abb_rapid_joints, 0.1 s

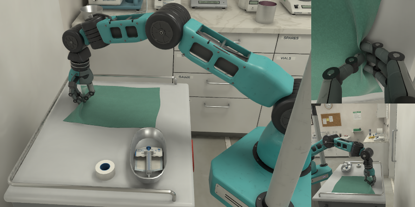R joints -25 60 52 -3 64 -16, 617 290 931, 5 5 -100, 71 70 7, 0, tips 0 -5 120, 19 4 121, 0 10 123, -19 5 122. Camera -222 696 1533, 62 -54 -57, -66 -75 0
MoveAbsJ [-25.0,59.9,52.4,-3.3,63.8,-16.2], vmax, fine, tool0;
g_MoveTo 0.1;
Set_thumb [0.0,-4.8,120.0];
Set_index [19.3,4.4,121.3];
Set_middle [0.0,10.1,123.0];
Set_ring [-19.3,5.3,121.5];

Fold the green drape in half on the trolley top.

MoveAbsJ [-23.1,52.3,68.7,-7.5,45.9,-15.2], vmax, fine, tool0;
g_MoveTo 0.0;
Set_thumb [0.0,-1.8,118.7];
Set_index [19.3,4.7,121.7];
Set_middle [0.0,8.1,122.5];
Set_ring [-19.3,5.5,121.6];
